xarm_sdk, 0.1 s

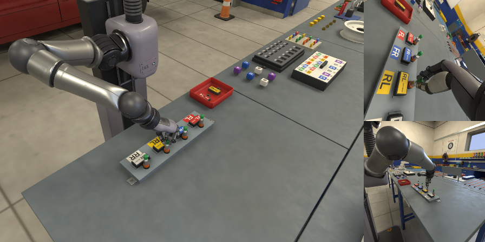R 428 -190 924, 0 1 -100, 51 86 1, 4, tips 11 31 104, 21 46 106, 5 48 106, -8 36 47. Base. Camera 830 -577 1524, -49 55 -68, 72 69 4
arm.set_servo_cartesian([427.7, -189.7, 924.0, 179.6, 0.0, 149.1])
arm.set_gripper_position(37)
arm.move_thumb(10.6, 31.0, 104.5)
arm.move_index(20.6, 45.9, 105.6)
arm.move_middle(4.9, 48.4, 105.7)
arm.move_ring(-8.5, 35.8, 47.2)
base.move(0.0, 0.0, 0.0)

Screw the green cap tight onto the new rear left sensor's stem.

arm.set_servo_cartesian([428.1, -189.7, 924.3, 179.8, 0.0, 150.1])
arm.set_gripper_position(0)
arm.move_thumb(11.1, 31.5, 104.0)
arm.move_index(20.0, 45.9, 105.1)
arm.move_middle(4.9, 48.5, 105.2)
arm.move_ring(-8.4, 35.8, 47.1)
